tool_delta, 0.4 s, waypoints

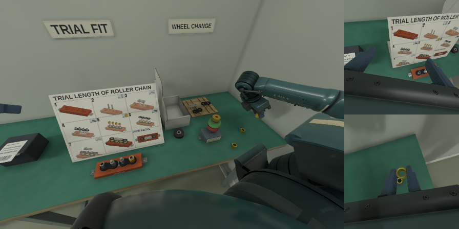R 403 354 399, 63 78 4, 15 -7 -99, 21. L -445 177 224, 11 71 70, 99 -1 -15, 110. Base. Head -29 42. Camera 510, 0 67 74, 100 0 0

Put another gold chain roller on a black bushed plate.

R488492439532495458479 L500500500 B500500500 E500500
